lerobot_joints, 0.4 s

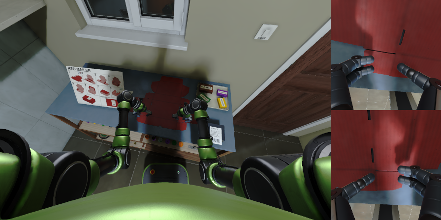R joints -4 1 101 41 -93 105, 479 -117 28, 1 3 -100, -10 -99 -3, 45, tips 0 -31 131, 12 31 133, -12 31 133. L joints 4 9 91 44 -105 90, 514 173 27, -1 -5 -100, -10 -99 5, 45, tips 0 32 132, 12 -31 133, -12 -31 133. Torso joints 644. Base. Camera 100 1 833, 50 0 -87, 1 -100 0
{"right_j1.pos": -3.9, "right_j2.pos": 1.4, "right_j3.pos": 101.1, "right_j4.pos": 41.2, "right_j5.pos": -92.6, "right_j6.pos": 105.3, "right_grip.pos": 35, "right_thumb_x.pos": 0.0, "right_thumb_y.pos": -30.6, "right_thumb_z.pos": 130.8, "right_index_x.pos": 11.5, "right_index_y.pos": 31.1, "right_index_z.pos": 132.8, "right_middle_x.pos": -11.5, "right_middle_y.pos": 31.1, "right_middle_z.pos": 132.7, "left_j1.pos": 4.3, "left_j2.pos": 9.4, "left_j3.pos": 91.1, "left_j4.pos": 43.5, "left_j5.pos": -104.6, "left_j6.pos": 89.9, "left_grip.pos": 36, "left_thumb_x.pos": 0.0, "left_thumb_y.pos": 31.6, "left_thumb_z.pos": 131.6, "left_index_x.pos": 11.5, "left_index_y.pos": -31.3, "left_index_z.pos": 133.0, "left_middle_x.pos": -11.5, "left_middle_y.pos": -30.7, "left_middle_z.pos": 132.7, "t1.pos": 643.9, "forward.pos": 0.0, "left.pos": 0.0, "turn_left.pos": 0.0}

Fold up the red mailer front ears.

{"right_j1.pos": 0.3, "right_j2.pos": -6.2, "right_j3.pos": 107.4, "right_j4.pos": 43.5, "right_j5.pos": -90.4, "right_j6.pos": 105.8, "right_grip.pos": 35, "right_thumb_x.pos": 0.0, "right_thumb_y.pos": -31.6, "right_thumb_z.pos": 129.9, "right_index_x.pos": 11.5, "right_index_y.pos": 30.9, "right_index_z.pos": 131.6, "right_middle_x.pos": -11.5, "right_middle_y.pos": 30.9, "right_middle_z.pos": 131.6, "left_j1.pos": 9.8, "left_j2.pos": 10.5, "left_j3.pos": 87.7, "left_j4.pos": 45.2, "left_j5.pos": -110.5, "left_j6.pos": 80.9, "left_grip.pos": 36, "left_thumb_x.pos": 0.0, "left_thumb_y.pos": 32.1, "left_thumb_z.pos": 130.2, "left_index_x.pos": 11.5, "left_index_y.pos": -30.6, "left_index_z.pos": 130.2, "left_middle_x.pos": -11.5, "left_middle_y.pos": -30.9, "left_middle_z.pos": 131.5, "t1.pos": 644.0, "forward.pos": 0.2, "left.pos": 0.1, "turn_left.pos": 0.0}
